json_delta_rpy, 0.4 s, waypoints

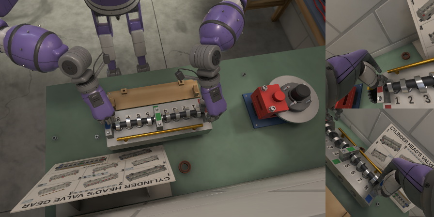R 570 -61 163, -1 0 -100, 95 30 -1, 10, tips 13 28 125, 16 64 126, 6 43 74, -10 40 66. L 624 264 163, 0 0 -100, -96 -29 0, 10, tips 15 -30 124, 15 -66 126, 6 -44 74, -10 -40 66. Base. Camera 843 51 868, -35 9 -93, 19 98 3

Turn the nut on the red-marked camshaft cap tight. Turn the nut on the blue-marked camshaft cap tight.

{"right": {"position": {"x": -7.7, "y": -29.2, "z": -0.3}, "rotation": {"roll": 0.0, "pitch": 0.0, "yaw": -0.1}, "grip": 0.08, "thumb": {"thumb_x": 2.1, "thumb_y": 2.1, "thumb_z": -0.4}, "index": {"index_x": -0.1, "index_y": -0.6, "index_z": -0.2}, "middle": {"middle_x": 0.4, "middle_y": 0.1, "middle_z": -0.2}, "ring": {"ring_x": 0.0, "ring_y": 0.0, "ring_z": 0.1}}, "left": {"position": {"x": 7.5, "y": 28.3, "z": 0.5}, "rotation": {"roll": 0.0, "pitch": 0.0, "yaw": -0.1}, "grip": 0.09, "thumb": {"thumb_x": -0.3, "thumb_y": -0.9, "thumb_z": -0.4}, "index": {"index_x": 0.1, "index_y": 2.9, "index_z": -0.4}, "middle": {"middle_x": 0.0, "middle_y": 0.5, "middle_z": -0.4}, "ring": {"ring_x": 0.0, "ring_y": -0.2, "ring_z": -0.1}}, "base": {"forward": 0.1, "left": 0.1, "turn_left": 0.0}}
